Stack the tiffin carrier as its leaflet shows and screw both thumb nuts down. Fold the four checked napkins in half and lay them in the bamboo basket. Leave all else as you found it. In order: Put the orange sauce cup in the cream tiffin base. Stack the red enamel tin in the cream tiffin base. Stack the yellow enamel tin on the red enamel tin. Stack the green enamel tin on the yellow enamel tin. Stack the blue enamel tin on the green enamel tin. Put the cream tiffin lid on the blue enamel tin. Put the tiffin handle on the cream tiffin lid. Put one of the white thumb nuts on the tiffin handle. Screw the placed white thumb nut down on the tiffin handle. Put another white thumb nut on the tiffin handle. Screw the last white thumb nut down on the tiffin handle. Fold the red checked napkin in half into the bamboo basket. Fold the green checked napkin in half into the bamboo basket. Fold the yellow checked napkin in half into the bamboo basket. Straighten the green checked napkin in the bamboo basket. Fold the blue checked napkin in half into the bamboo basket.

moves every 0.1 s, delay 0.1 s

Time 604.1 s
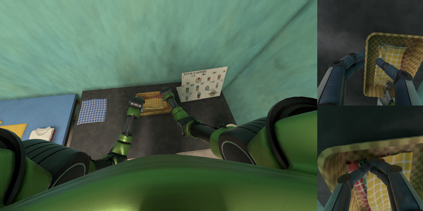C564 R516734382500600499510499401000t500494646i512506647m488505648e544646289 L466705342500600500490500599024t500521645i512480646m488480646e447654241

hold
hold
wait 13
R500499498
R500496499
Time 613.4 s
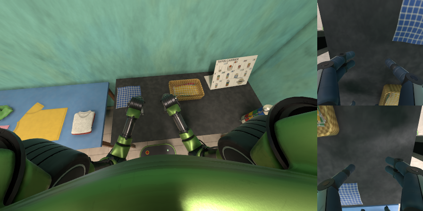C564 R517696342500600500510500400069t500456645i512543647m488542646e558654249 L469696338500600500490500599070t500544646i512457647m488457646e446654238

B494517501
B497508500
B500508500
B501518500
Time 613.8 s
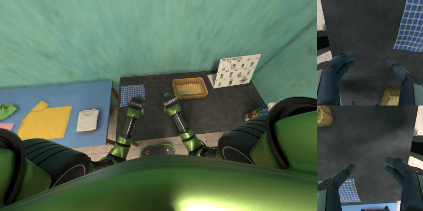C564 R518696342500600500510500400069t500456645i512543647m488542646e559654250 L469696338500600500490500599070t500544646i512457647m488457646e446654239

B500529500
B500531500
B500522500
hold
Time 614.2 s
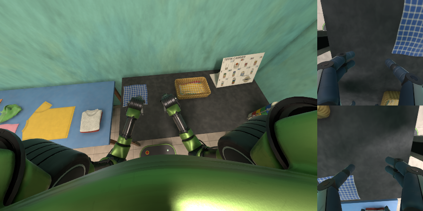C564 R516696342500600500510500400069t500456645i512543647m488542646e558654249 L468696337500600500490500599070t500544646i512457647m488457646e445654238

B500501500
B500500500
B500501500
B500503500
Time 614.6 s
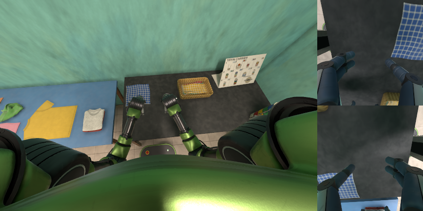C564 R517696342499600500510500400069t500456645i512543647m488542646e557654249 L468696337499600500490500599070t500544646i512457647m488457646e445654238

B500505500
B500506500
B500507500
B500507500
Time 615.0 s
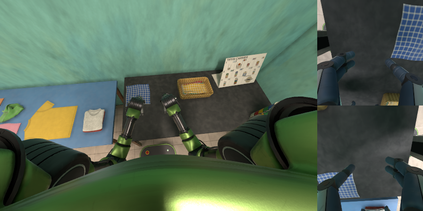C564 R517696342500600500510500401069t500456645i512543647m488542646e559654249 L469696337500600500490500599070t500544646i512457647m488457646e447654238

B500507500
L502499499 B500508500
B500509500
B500509500
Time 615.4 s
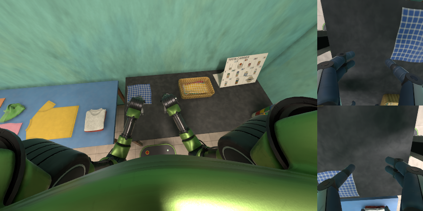C564 R516696342500600500510500400069t500456645i512543647m488542646e557654249 L468696337500600500490500599070t500544646i512457647m488457646e445654238

B500510500
B500510500
B500510500
B500510500
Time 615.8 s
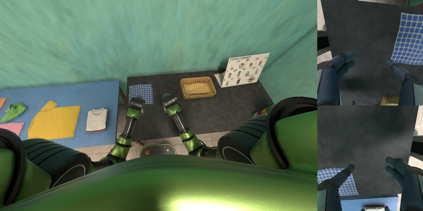C564 R517696342500600500510500400069t500456645i512543647m488542646e558654249 L468696337500600500490500599070t500544646i512457647m488457646e446654238

B501511500
B501511500
B500511500
B500510500
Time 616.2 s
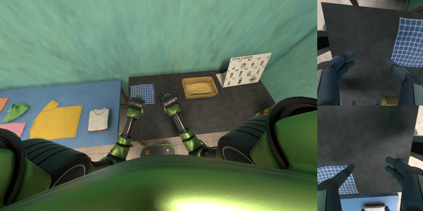C564 R517696342500600500510500400069t500456645i512543647m488542646e558654249 L468696337500600500490500599070t500544646i512457647m488457646e445654238

B500510500
B500510499
B500510499
B500509500
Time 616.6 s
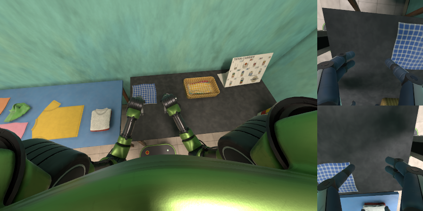C564 R517696342500600500510500400069t500456645i512543647m488542646e558654249 L468696337500600500490500599070t500544646i512457647m488457646e445654238

B500509501
B500508500
B500507500
B500507500
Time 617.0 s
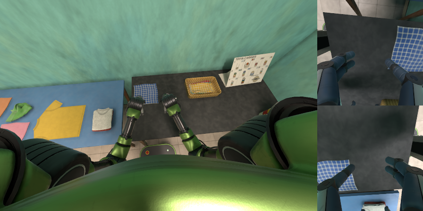C564 R517696342500600500510500400069t500456645i512543647m488542646e559654249 L468696337500600500490500599070t500544646i512457647m488457646e446654238

B500506500
B500505500
B500504500
B500504500
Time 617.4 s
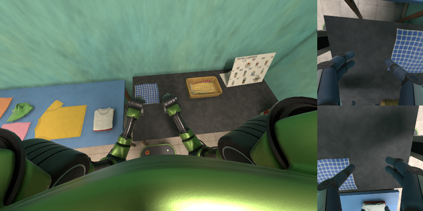C564 R517696342500600500510500400069t500456645i512543647m488542646e559654249 L468696337500600500490500599070t500544646i512457647m488457646e446654238

B500503500
hold
hold
hold
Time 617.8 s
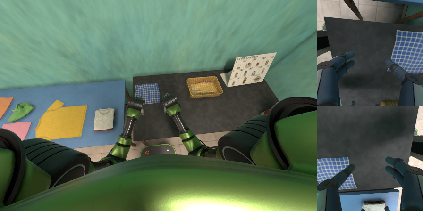C564 R517696342500600500510500400069t500456645i512543647m488542646e559654249 L468696337500600500490500599070t500544646i512457647m488457646e446654238

hold
hold
hold
hold
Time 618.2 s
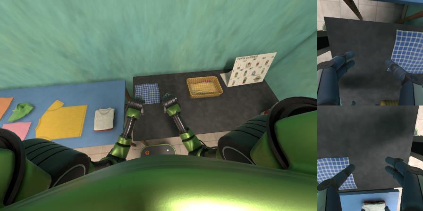C564 R517696342500600500510500400069t500456645i512543647m488542646e559654249 L468696337500600500490500599070t500544646i512457647m488457646e446654238

hold
hold
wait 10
B497507500
B491519499
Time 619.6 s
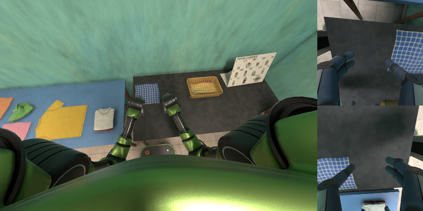C564 R516696342500600500510500400069t500456645i512543647m488542646e558654249 L468696337500600500490500599070t500544646i512457647m488457646e445654237

B486529498
B485530499
B489522499
hold
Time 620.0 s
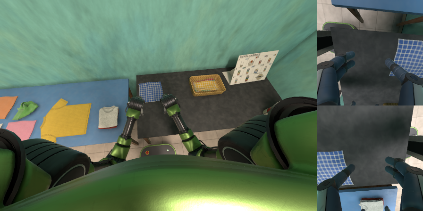C564 R518695342501600501510501401069t500456645i512543647m488542646e561654251 L469696338501600500490500599070t500544646i512457647m488457646e448654239

hold
hold
hold
hold
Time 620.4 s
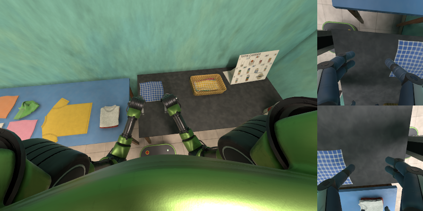C564 R516696342499600500510500400069t500456645i512543647m488542646e557654248 L468696337499600500490500599070t500544646i512457647m488457646e444654237

hold
hold
hold
hold
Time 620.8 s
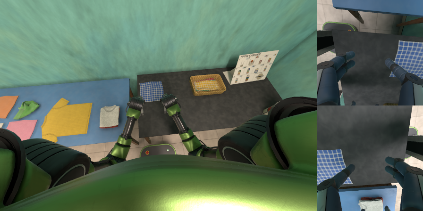C564 R517696342500600500510500400069t500456645i512543647m488542646e560654250 L469696337500600500490500599070t500544646i512457647m488457646e447654239

hold
hold
hold
hold
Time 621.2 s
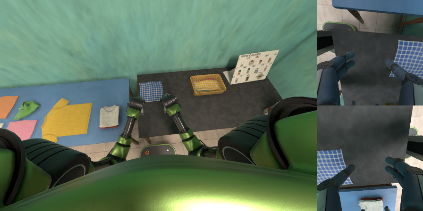C564 R516696342500600500510500400069t500456645i512543647m488542646e558654249 L468696337500600500490500599070t500544646i512457647m488457646e446654238

hold
R500503499e500503501 L500503499e500503501
R500510500e500510501 L500510500e500510501
R501519500e500518501 L501519500e500518501
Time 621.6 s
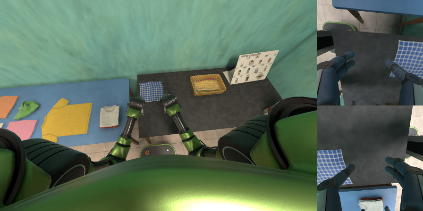C564 R517696342500600500510500400069t500456645i512543647m488542646e559654249 L468696337500600500490500599070t500544646i512457647m488457646e446654238

R500527499e500524500 L500527500e500524500
R500530499e500527499 L500530499e500527499
R500530499e500528500 L500530499e500528499
R500529499e500528500 L500529498e500528500
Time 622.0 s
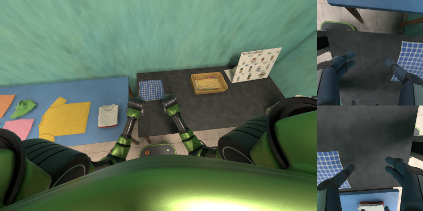C564 R517697342500600500510500400069t500456645i512543647m488542646e559654249 L468697337500600500490500599070t500544646i512457647m488457646e446654238

R500528499e500528500 L500528499e500528500
R500527499e500528500 L500527499e500528500
R500526499e500528500 L500526499e500528501
R500522499e500528501 L500522499e500528501
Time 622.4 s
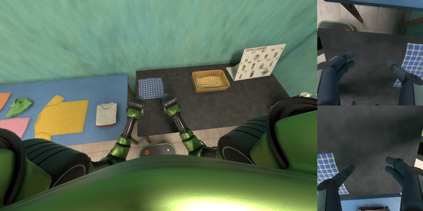C564 R517698342500600500510500400069t500456645i512543647m488542646e559654249 L468698337500600500490500599070t500544646i512457647m488457646e446654238

R500515499e499522501 L500515499e500522501
hold
hold
hold
